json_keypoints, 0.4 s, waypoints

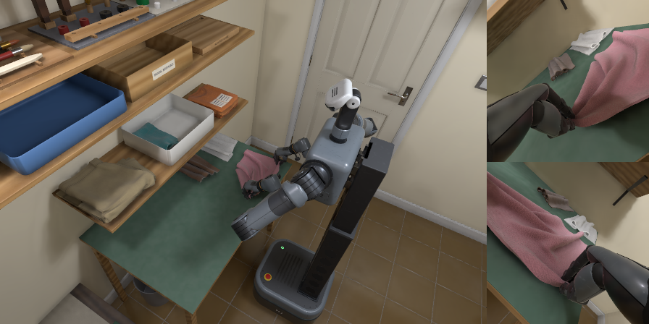R 355 -335 19, 7 0 -100, 99 13 7, 1, tips 18 36 123, 24 52 126, 6 54 126, -13 48 121. L 373 18 69, 4 0 -100, -100 7 -4, 0, tips 16 -40 124, 24 -56 126, 6 -58 124, -13 -49 121. Base. Camera -8 998 1365, 29 -64 -71, -88 -47 7
{"right": {"points": [345.9, -335.2, 138.3, 344.4, -336.1, 17.9, 365.0, -333.5, 19.4], "thumb": [17.7, 36.1, 123.1], "index": [23.9, 52.4, 125.5], "middle": [5.6, 54.3, 125.7], "ring": [-12.6, 47.8, 121.1]}, "left": {"points": [368.2, 17.9, 188.8, 363.2, 18.8, 68.5, 383.5, 17.3, 69.4], "thumb": [16.4, -40.3, 123.8], "index": [24.2, -56.0, 126.4], "middle": [5.6, -58.3, 123.6], "ring": [-12.7, -48.9, 121.0]}, "base": [0.0, 0.0, 0.000]}

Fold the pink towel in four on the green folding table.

{"right": {"points": [353.7, -321.5, 174.1, 351.5, -322.4, 53.8, 371.3, -319.9, 55.0], "thumb": [21.2, 67.7, 107.8], "index": [22.1, 29.7, 114.5], "middle": [5.6, 41.3, 118.7], "ring": [-13.1, 47.9, 121.1]}, "left": {"points": [373.2, 35.9, 204.9, 369.4, 35.8, 84.5, 389.3, 34.1, 85.5], "thumb": [21.9, -72.9, 107.0], "index": [22.3, -30.7, 115.3], "middle": [5.6, -50.4, 119.8], "ring": [-12.8, -48.9, 121.0]}}
